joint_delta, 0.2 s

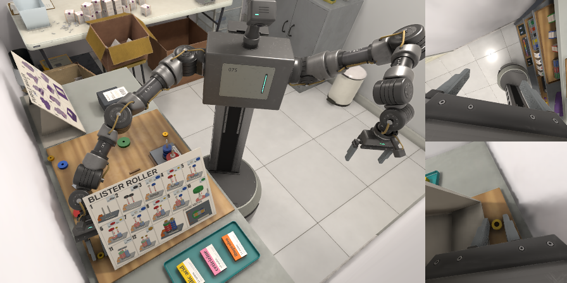R joints 77 40 -111 33 -13 34 -96, 772 -490 30, 66 36 -67, 48 -88 0, 30. L joints -29 140 32 103 -69 38 137, 478 415 315, 0 0 -100, 0 -100 0, 110. Torso joints 735. Base. Camera 1142 -161 1090, -66 3 -75, -4 100 8

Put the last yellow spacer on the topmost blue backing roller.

R500500500499500500500472 B500500500
